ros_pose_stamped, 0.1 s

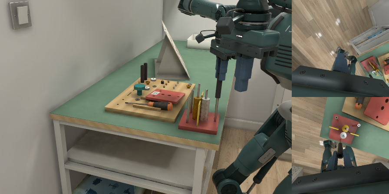R 276 -64 998, 0 0 -100, 8 -100 0, 17. L 390 306 1104, 0 0 -100, 32 -95 0, 0. Base. Camera 673 837 1310, -13 -91 -39, -99 14 1
right_pose: {position: {x: 0.2759, y: -0.0636, z: 0.9981}, orientation: {x: -0.999, y: -0.041, z: 0.002, w: 0.000}}
right_gripper: {position: 0.0175}
left_pose: {position: {x: 0.3895, y: 0.3058, z: 1.1035}, orientation: {x: -0.987, y: -0.162, z: 0.002, w: 0.000}}
left_gripper: {position: 0.0000}
base: {forward: 0.0000, left: 0.0000, turn_left: 0.000}

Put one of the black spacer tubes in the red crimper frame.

right_pose: {position: {x: 0.2761, y: -0.0636, z: 0.9941}, orientation: {x: -0.999, y: -0.041, z: 0.002, w: 0.000}}
right_gripper: {position: 0.0095}
left_pose: {position: {x: 0.3895, y: 0.3058, z: 1.1036}, orientation: {x: -0.987, y: -0.161, z: 0.002, w: 0.000}}
left_gripper: {position: 0.0003}
base: {forward: -0.0001, left: 0.0000, turn_left: 0.000}
